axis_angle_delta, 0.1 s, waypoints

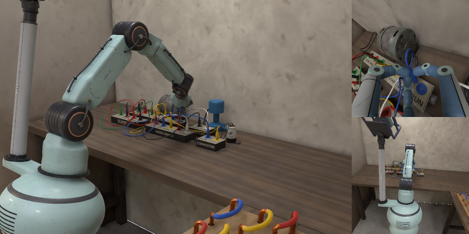R 656 128 96, 56 57 -60, 8 -76 -65, 6, tips 0 -10 130, 11 8 133, -10 -1 130. Base. Camera -758 -1103 560, 72 64 -26, 66 -75 -1

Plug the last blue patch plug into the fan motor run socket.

position: 0.0 0.0 -1.3; rotation: -0.56 -0.79 -0.26 0.2; gripper: 0.0; thumb: 0.0 0.5 -0.3; index: -1.4 -1.0 -1.0; middle: 1.1 0.1 -0.8
base: 0.0 0.0 0.0
